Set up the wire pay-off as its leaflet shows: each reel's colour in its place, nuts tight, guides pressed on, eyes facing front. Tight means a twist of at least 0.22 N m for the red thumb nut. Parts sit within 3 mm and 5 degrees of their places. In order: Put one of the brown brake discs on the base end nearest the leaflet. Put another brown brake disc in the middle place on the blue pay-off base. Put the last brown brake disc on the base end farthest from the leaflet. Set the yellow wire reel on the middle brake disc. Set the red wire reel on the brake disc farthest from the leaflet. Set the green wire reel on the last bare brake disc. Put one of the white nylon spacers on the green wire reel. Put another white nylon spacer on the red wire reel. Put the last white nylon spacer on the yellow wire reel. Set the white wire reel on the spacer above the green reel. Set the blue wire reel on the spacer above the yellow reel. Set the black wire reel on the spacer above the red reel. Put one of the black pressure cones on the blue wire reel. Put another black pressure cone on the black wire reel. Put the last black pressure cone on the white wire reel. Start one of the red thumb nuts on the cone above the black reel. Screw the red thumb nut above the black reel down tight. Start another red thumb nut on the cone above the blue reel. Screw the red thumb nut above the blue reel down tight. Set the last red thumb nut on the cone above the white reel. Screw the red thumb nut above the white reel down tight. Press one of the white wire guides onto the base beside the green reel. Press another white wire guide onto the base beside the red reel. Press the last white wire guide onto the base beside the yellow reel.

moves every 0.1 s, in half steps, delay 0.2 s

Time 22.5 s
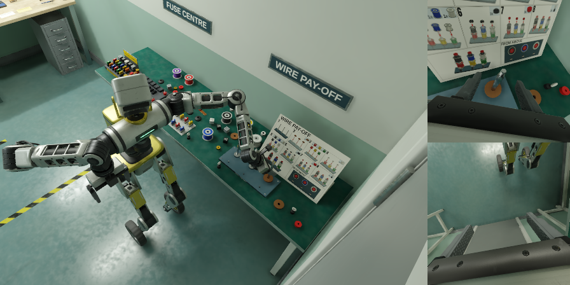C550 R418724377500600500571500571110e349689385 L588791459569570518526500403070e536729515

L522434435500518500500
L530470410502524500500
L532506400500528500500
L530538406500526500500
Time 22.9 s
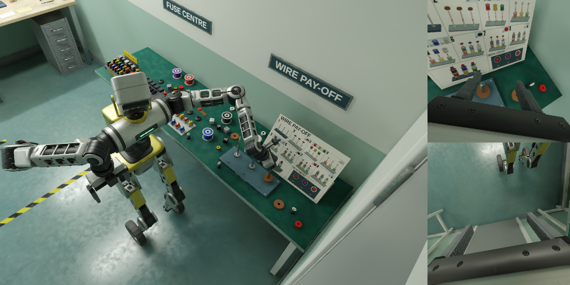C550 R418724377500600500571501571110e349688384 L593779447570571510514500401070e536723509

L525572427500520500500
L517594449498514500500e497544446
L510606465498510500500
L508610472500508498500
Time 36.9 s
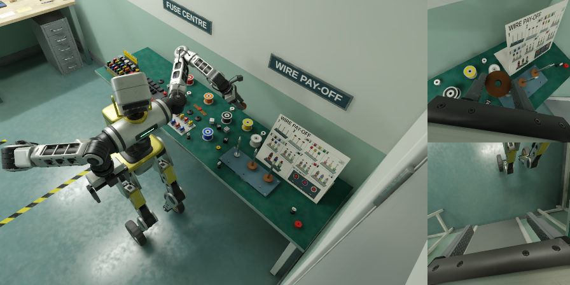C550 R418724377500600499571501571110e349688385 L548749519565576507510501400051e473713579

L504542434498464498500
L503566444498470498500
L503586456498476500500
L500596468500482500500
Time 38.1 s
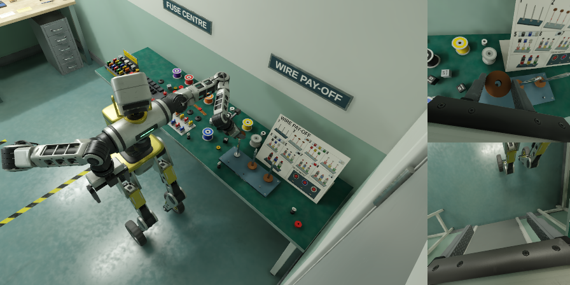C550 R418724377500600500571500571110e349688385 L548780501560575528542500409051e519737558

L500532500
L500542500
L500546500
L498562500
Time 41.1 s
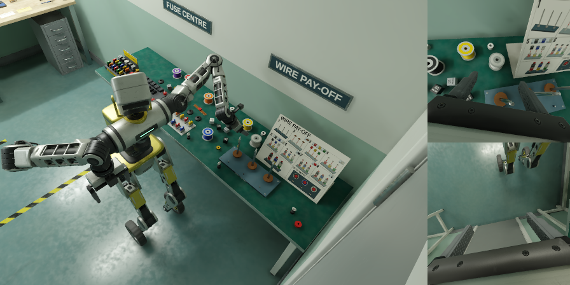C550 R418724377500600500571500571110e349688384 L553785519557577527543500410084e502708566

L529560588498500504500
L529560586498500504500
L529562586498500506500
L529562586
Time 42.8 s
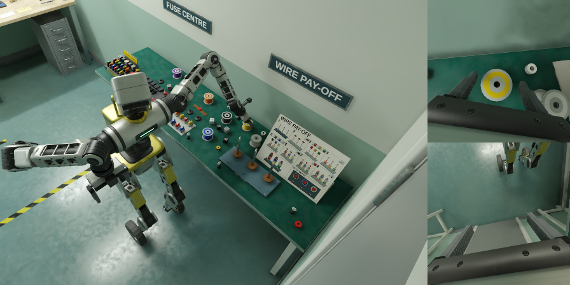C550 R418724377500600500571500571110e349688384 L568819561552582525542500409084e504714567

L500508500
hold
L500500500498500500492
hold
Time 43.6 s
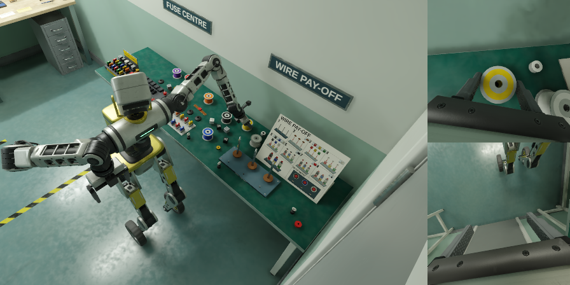C550 R418724377500600500571500571110e349688384 L568821561552582524543500409070e504716567

hold
hold
L500472496500500500492
L500442492
L499416480
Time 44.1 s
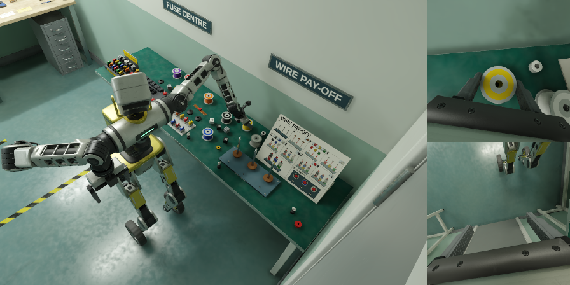C550 R418724377500600500571500571110e349688384 L568821561551582524543500410068e504715567

L500404464e473434486
L501400454e473434480
L501402450e473440480
L502406442e477450481
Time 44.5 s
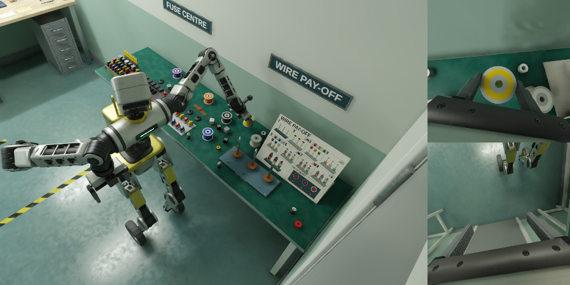C550 R418724377500600499571501571110e349688385 L568803555552582524543500410068e498702565

L502412434e483460481
L501424424
L503434414
L504450404
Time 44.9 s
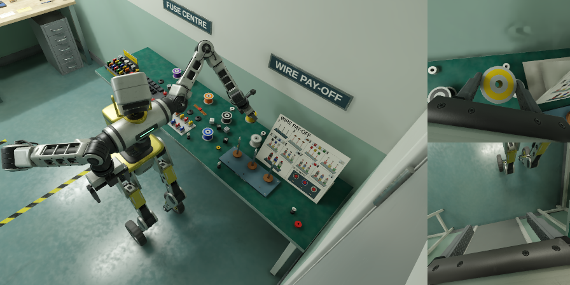C550 R418724377500600499571501571110e349688384 L568783542552582524543500410068e494693561

L502464398
L503478394e558520472
L505488390500500498500e569524460
L505496388e573524448
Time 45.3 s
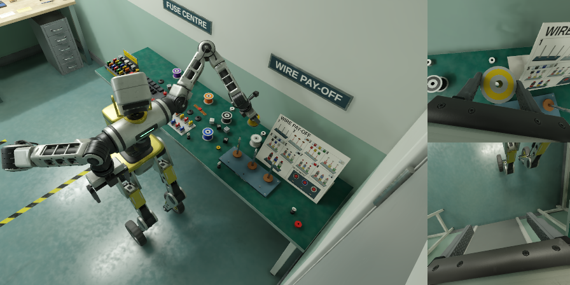C550 R418724377500600499571501571110e349688384 L568773518551582525543500410068e502695557

L505498388e568512432
L505498390e558492413
L503500392
L502500410
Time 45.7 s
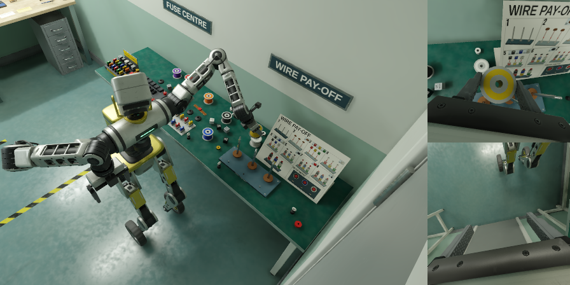C550 R418724377500600499571501571110e349688385 L569773498551582526543501410068e517697542

L502500434
L502498464
hold
hold
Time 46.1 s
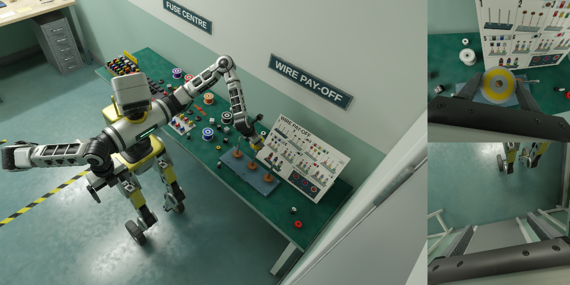C550 R418724377500600500571501571110e349688385 L569773481552582525543501410068e521694527

hold
L498514502
L498530502
L500538502
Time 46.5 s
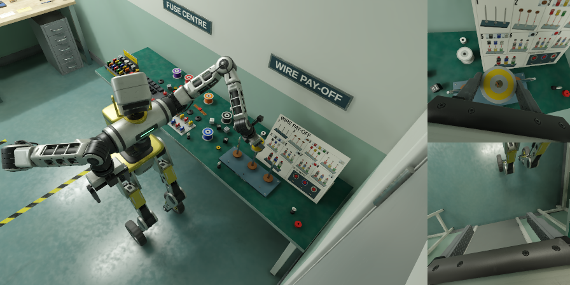C550 R418724377500600500571500571110e349688384 L569773481552582525543500410068e521694527

L500542500
L498558500
L500574500
L500584500
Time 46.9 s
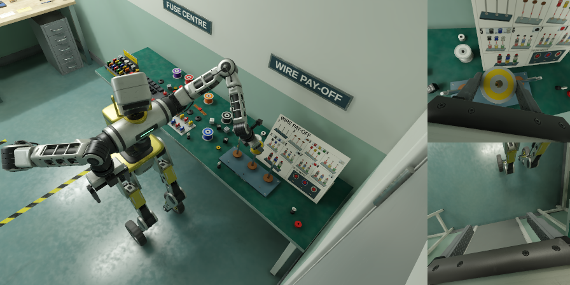C550 R418724377500600500571500571110e349688384 L569782481552582525543500410068e525698524

L500588500
L500586500
L498580500
L498562500
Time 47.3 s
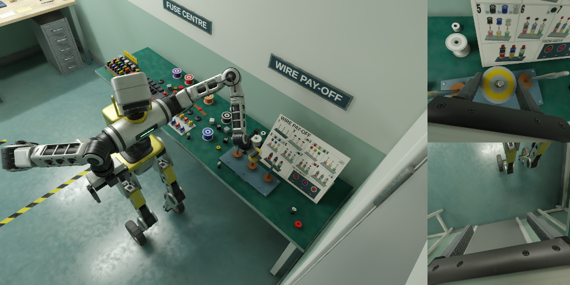C550 R418724377500600500571500571110e349688384 L569801481552582525543500410068e530706516

L500542500500500500512
L500520500
hold
L500498500
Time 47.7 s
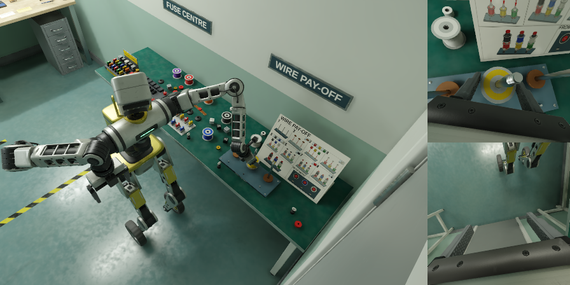C550 R418724377500600500571500571110e349688384 L569813481552582525543500410080e533712512

hold
hold
hold
L492472498
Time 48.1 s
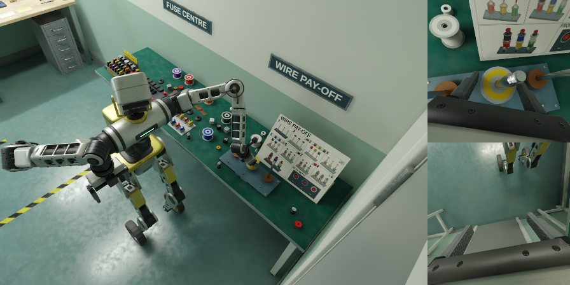C550 R418724377500600500571500571110e349688384 L569813481552582525543500410080e533712512

L488442495500500500504
L490414495
L494400502
L495396516500502500500
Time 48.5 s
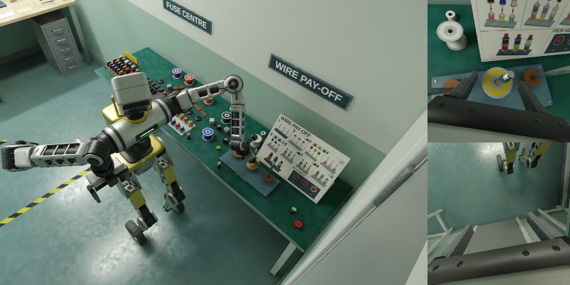C550 R418724377500600500571500571110e349688384 L567802480552582525543500410084e530706517

L496402534500504500500
L494426560500506500500e454478593
L491452582500506500500
L488480593502508500500
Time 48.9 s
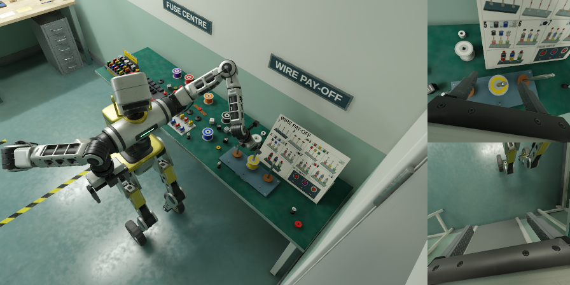C550 R418724377500600500571500571110e349688384 L566781490553582522539500408084e521698534

L488500595502510500500e442510593
L486520595500508500500e436490566
L486534597500508500500e439476542
L486554593502508500500e456482527
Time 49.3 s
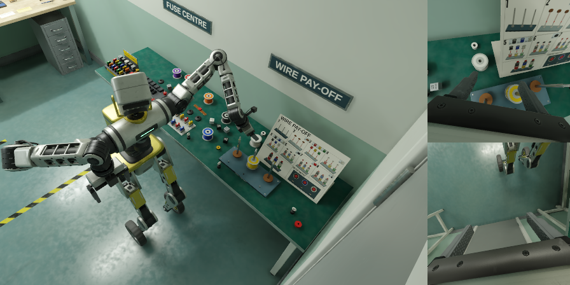C550 R418724377500600500571500571110e349688384 L564781507554582519534499406084e509699554

L489570583502506500500e479500519
L490584571500506500500e499522516
L492590562500506500500e513540515
L491582548e517544515
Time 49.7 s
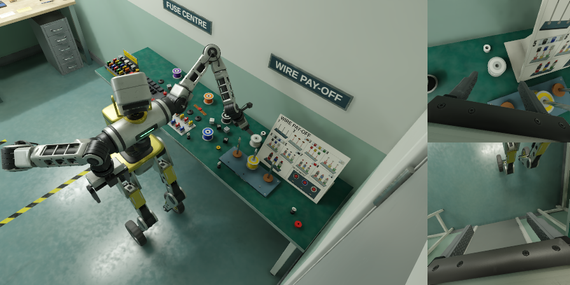C550 R418724377500600500571500571110e349688384 L561795525555582516528499404084e503699559

L494564534502502500500e515538511
L497538520
L499516510500500500500
hold
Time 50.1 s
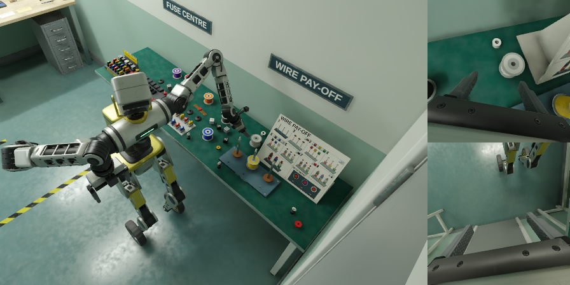C550 R418724377500600500571500571110e349688385 L560809533555582515526500403084e506706561

hold
hold
B498500500
B492500500
B482500500
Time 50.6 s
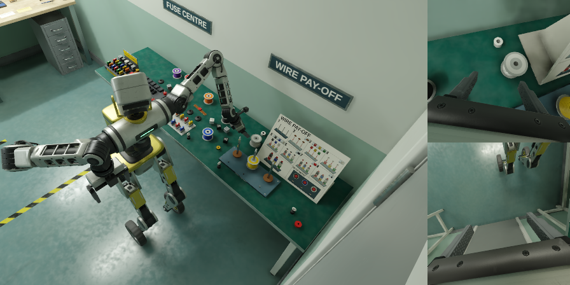C550 R418724377500600500571500571110e349688385 L560810533555582515526500403084e506707561

B473500500
B464500500
B457500501
B450500501
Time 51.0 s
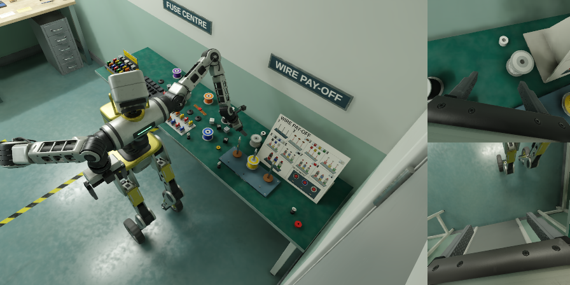C550 R412724383500600500571500571110e341688392 L554810539555582515526500403084e499707569

B444500500
B438500500
B434500500
B432500501
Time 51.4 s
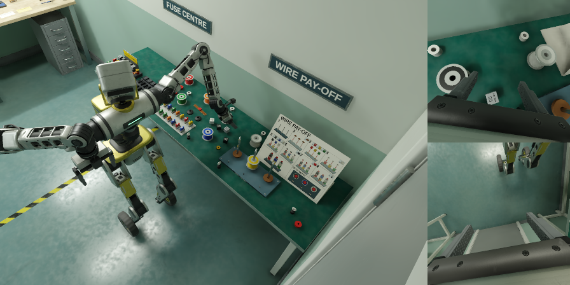C550 R397724399500600500571500571110e325688409 L538810555555582515526500403084e482707586

B430500501
B430500501
B430500500
B432500500
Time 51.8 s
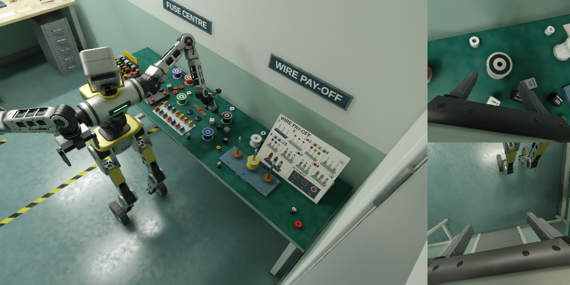C550 R376724420500600500570500571110e304688430 L517810576555582515526500404084e460707607

B434500500
B438500501
B444500501
B450500500
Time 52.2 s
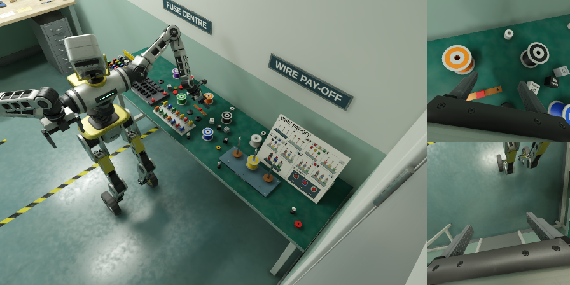C550 R355724441500600500570500571110e283688450 L496810597555582515526500404084e440707627

B457500500
L500500498 B464500500
B472500500
B481500500
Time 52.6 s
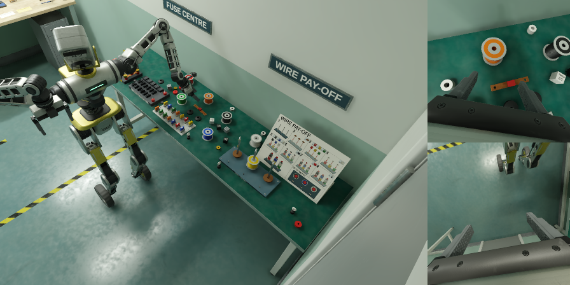C550 R340724455500600499570500571110e270688463 L481809612555582515527500404084e426707641

B490500501
hold
hold
hold
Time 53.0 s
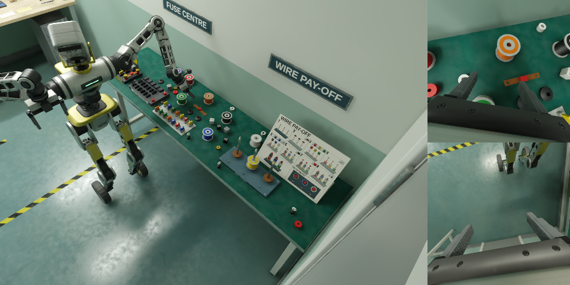C550 R335724460500600499570500571110e266688467 L476809617555582515527500404084e422707645

hold
hold
L497480518500502500500
L494456538500504500500
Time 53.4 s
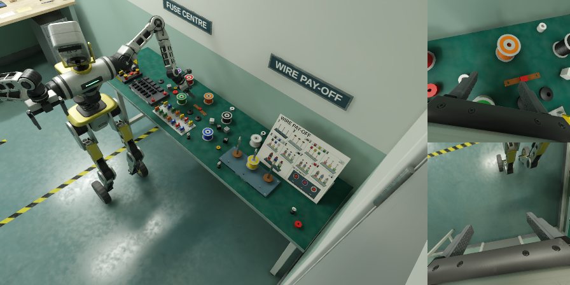C550 R335724460500600500570500571110e266688467 L476810617555582515527500404084e422707644

L490436558500506500500
L490430569500506500500
L489436583500508500500e420440499
L486450591500508500500e419466513
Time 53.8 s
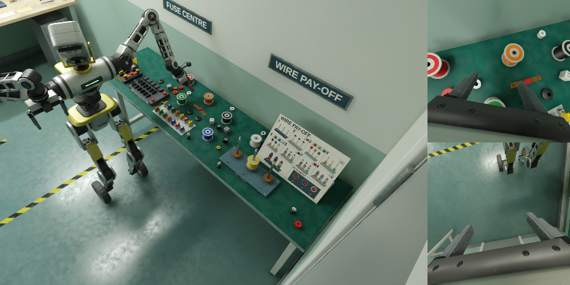C550 R335724460500600500570500571110e266688467 L474798628556582513523500403084e411692643

L484478599500510500500e432496526
L484508601500510500500e454518531
L486538595502508500500e471542542
L489560585502508500500e483562549
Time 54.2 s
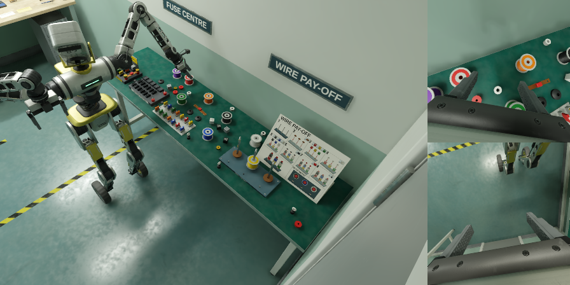C550 R335724460500600500570500571110e266688467 L471793651557582508515500401084e397690648

L489574575500508500500e489574549
L490578565500506500500e491576544
L491566550500504500500e498560530
L494546536502504500500e501544518
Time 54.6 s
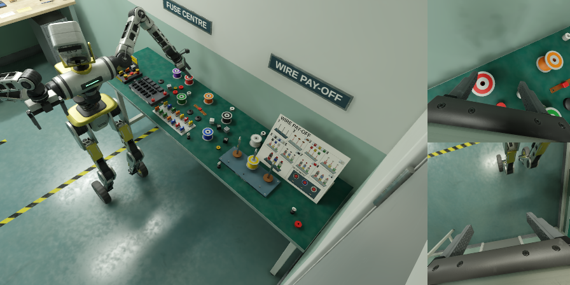C550 R335724460500600500570500571110e266688467 L469807665557582506510499401084e394705658

L495524520e500520508
Le500506502
L500500500
hold
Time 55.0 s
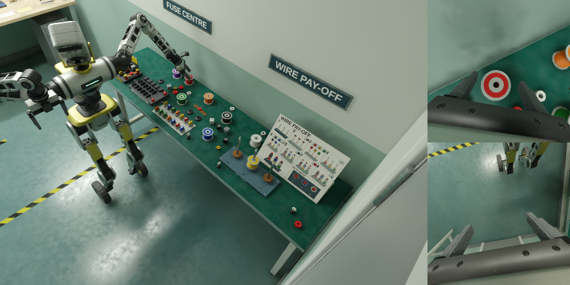C550 R335724460500600500570500571110e266688467 L468813670557582505508500400084e394711660

L500502500
L500516502
L502532502498498502500
L502538500
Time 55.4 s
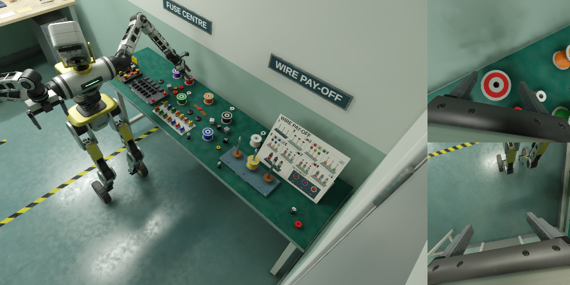C550 R335724460500600500570500571110e266688467 L468814670557582505509500400084e394712661

L500534500
L500520500
hold
hold
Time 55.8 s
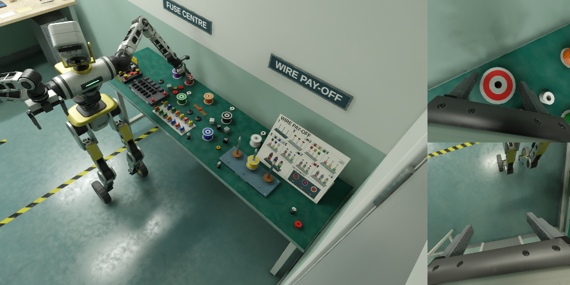C550 R335724460500600500570500571110e266688467 L468821670557582505509499400084e395718662

L500500500500500500492
hold
L500500500500500500492
hold
